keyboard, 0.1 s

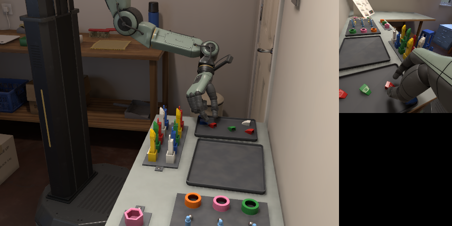R 154 572 1205, 33 87 -37, -75 0 -66, 13, tips 19 33 149, 20 79 150, 8 52 89, -13 48 79. Base. Camera 617, 0 42 91, 100 -1 0

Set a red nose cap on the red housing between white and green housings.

> d3 f5 s4 q1
